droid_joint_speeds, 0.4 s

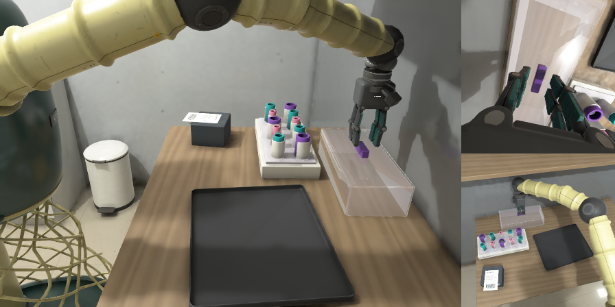R joints 115 12 40 58 137 72 -53, 973 -120 131, 0 0 -100, -98 18 0, 40. Torso joints 555. Base. Camera 488 -894 526, 15 87 -47, 99 -17 0

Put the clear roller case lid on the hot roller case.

[-0.06, 0.01, 0.00, 0.02, -0.03, -0.07, 0.02, 0.64, 0.000, 0.000, 0.000, 0.000]
